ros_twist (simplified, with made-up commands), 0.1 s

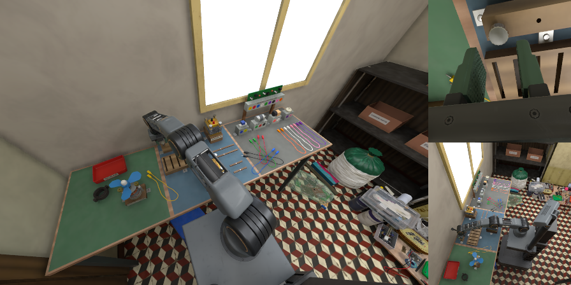R 677 183 121, 14 0 -99, 0 -100 0, 36. Base. Camera 11 134 763, 61 -27 -75, -41 -91 0

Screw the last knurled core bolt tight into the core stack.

twist: {linear: {x: 0.019, y: -0.003, z: -0.024}, angular: {x: 0.00, y: 0.00, z: 0.00}}
gripper: {position: 0.036}
cmd_vel: {linear: {x: 0.000, y: 0.000}, angular: {z: 0.00}}
